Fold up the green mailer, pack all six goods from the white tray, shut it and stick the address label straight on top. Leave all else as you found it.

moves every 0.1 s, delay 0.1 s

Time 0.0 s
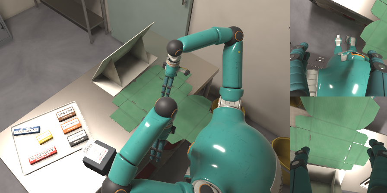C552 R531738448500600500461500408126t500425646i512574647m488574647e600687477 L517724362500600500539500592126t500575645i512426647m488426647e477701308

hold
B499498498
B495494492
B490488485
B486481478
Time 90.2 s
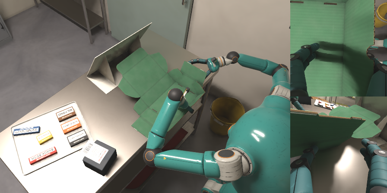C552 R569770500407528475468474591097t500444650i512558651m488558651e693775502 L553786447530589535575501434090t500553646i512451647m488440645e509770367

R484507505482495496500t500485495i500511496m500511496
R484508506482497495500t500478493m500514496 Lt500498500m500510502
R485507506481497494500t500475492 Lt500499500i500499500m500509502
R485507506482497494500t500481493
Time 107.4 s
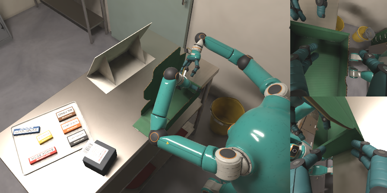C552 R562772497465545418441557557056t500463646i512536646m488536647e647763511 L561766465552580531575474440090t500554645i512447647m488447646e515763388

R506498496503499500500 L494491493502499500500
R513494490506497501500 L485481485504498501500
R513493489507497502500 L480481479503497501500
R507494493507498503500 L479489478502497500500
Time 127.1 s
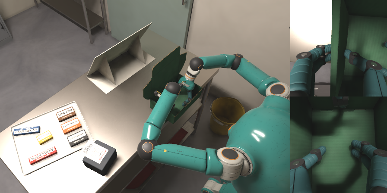C552 R547784458467588466423496564056t500463645i512536646m488536647e631758507 L524784437487598512567499575019t500520644i512483645m488483645e503744363

hold
Lt500477490i500515494m500517493
Rt500499501
Rm500510503 Lt500476489i500516494m500518493
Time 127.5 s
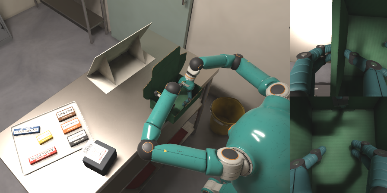C552 R547784458467588466423496564056t500463645i512536646m488536646e631758507 L524784437487598512567499575019t500519644i512483645m488483645e503744363

hold
Lt500475488i500517493m500519492
Rt500501499 L497503500501500499500
L498502500502500498500t500477489i500518493m500520492
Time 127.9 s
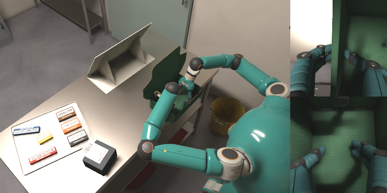C552 R547784458467588466423496564057t500462646i512536646m488536647e631758507 L524784436487598512566499575014t500516643i512485644m488485644e502744362

L498501501503500497500
L500499502504501497500t500486494i500516494m500519493
L500499502504501497500
L500499503503500497500t500484493i500516494m500519492
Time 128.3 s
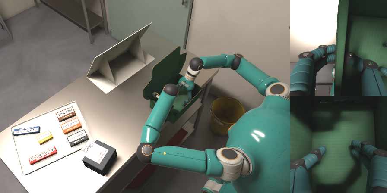C552 R547784458467588466423496564056t500463645i512536646m488536647e631757507 L523784436491598516566494574004t500510642i512489643m488489644e502745359

L500499503503500496500
L500499503504500497500
hold
Rm500511502
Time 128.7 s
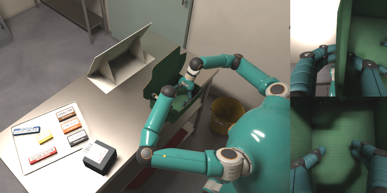C552 R547784458467588466423496564056t500463645i512536646m488536647e631757507 L523784436494598520566489574004t500510643i512489644m488489644e502745357

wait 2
L501501503500501500500
L501504503498501501500
L500506503497500502500
L500508503497500503500
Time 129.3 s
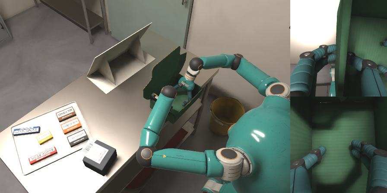C552 R547784458467588466423496564056t500463645i512536646m488536646e631757507 L523784436493598518566491574004t500510643i512489644m488489644e502745358

Rt500499501 L500510502497500503500
L500512502497500502500
Rm500510503 L500514502496500502500t500480488i500514494m500515494
L499516501496500502500
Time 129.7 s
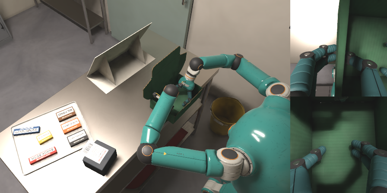C552 R547784458467588466423496564057t500463646i512536646m488537646e631758507 L523784436488598515566497575003t500510643i512490643m488489643e502745361

L499513501
L499509501
L499506501
Rt500500499 L499503501
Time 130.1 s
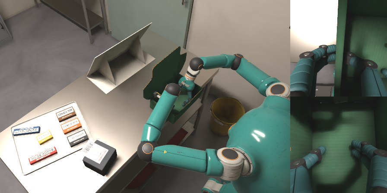C552 R547784458467588466423496564056t500463646i512536646m488537647e631758507 L523784436486598512566500575003t500509642i512489643m488489643e502744362

L499503501
hold
hold
R502492502 L499502501
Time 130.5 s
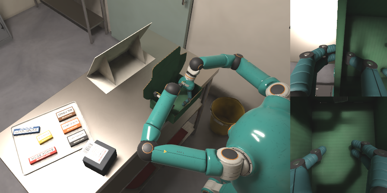C552 R547784458467588466423496564055t500463645i512536646m488536647e631758507 L523784436487598512566500575003t500509642i512489644m488489644e502744362

R503469504
R502450504m500502500 L499501501
R503448504498501499500t500504500i500496500m500504498 L498500500
R497459505496508496500t500512500i500488500m500496497 L490500499
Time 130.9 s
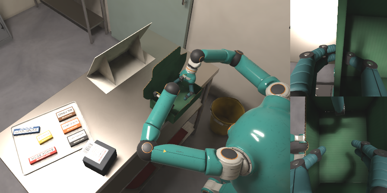C552 R548767460470588464423500564060t500463645i512535646m488544649e628748507 L523784436487598511566500575003t500510642i512489644m488489644e502744362

R490473506492516493500m500493498 L481500497t500486493i500511496m500512496
R484486506489521491500t500512500i500488500m500490499 L474500496t500487494i500510497m500511496e498495487
R481493506488525489500t500505500i500495500m500488500 L469500495t500484492i500512496m500513495
R479497506487527488500t500504500i500495500m500488500 L468500495t500481489i500514494m500516493
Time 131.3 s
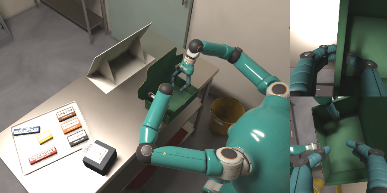C552 R542759462470587460447519583036t500477645i512523646m488536647e623743505 L513784434487598511566500575004t500510643i512489644m488489644e502743357

R479497507487527489500t500502500m500488500 L468501494t500480488i500514493
R479497507488527489500m500488500 L468501495t500478488i500516493m500518492
R479497507488527489500t500503499i500498499m500499499 L467500495500500501500
R479496506487528489500t500510497i500492498m500496498 L468500495t500483491i500512495m500514494
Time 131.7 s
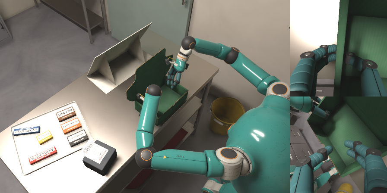C552 R533757465468584456489542590026t500479645i512520646m488524647e618741502 L499784432487599511567500575003t500510643i512490644m488489644e501742353

R480497507487528489500t500501500i500499500m500499500e492493495 L468501494t500483492m500514495
R480497507488527489500t500504499i500497499m500493499 L468501494t500481490i500514494m500516494
R479496507488527489500t500495502i500504501m500499501 L468501494t500478488i500516493m500518492
R479496506487527489500m500498501 L468501495t500478487
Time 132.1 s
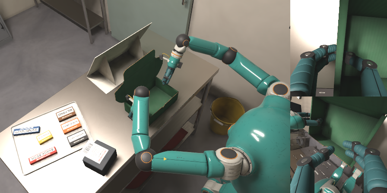C552 R524755468464581455532557576019t500483644i512517645m488521646e613739499 L485784430487598511567500574003t500510643i512490644m488489645e501742351

R481497506488525490500 L470501495t500479489i500515494m500517493
R488498504493516494500 L482501497t500477487i500517492m500519491
Rm500499500 L494501499t500479489i500515494m500517493
R500501500500501500500 Lt500478488i500516493m500517492
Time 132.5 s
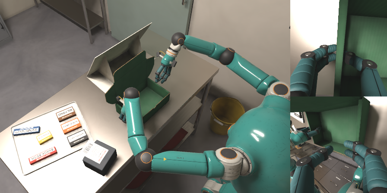C552 R518754469460580454555560558024t500479645i512520646m488521647e610737497 L477784428487598512567500575003t500510643i512490645m488490645e501742351

Lt500479488i500515493
Lt500486494i500510496m500511496
L500500500500501500500t500495498i500504499m500504499
L499500501t500501500i500499500m500499500
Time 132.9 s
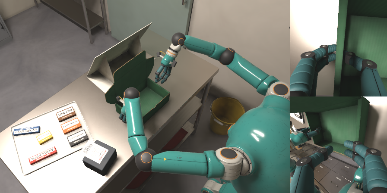C552 R519754469460580455555560558024t500479646i512520646m488521647e611737497 L477784428487598512567500574004t500511644i512489645m488489645e501742351

L499499501500501500500t500502500i500498500m500498500
L500496501501501499500t500503500i500497500m500497500
L500479500503501497500t500503500i500496500m500496500
L499462499506501495500e500483497
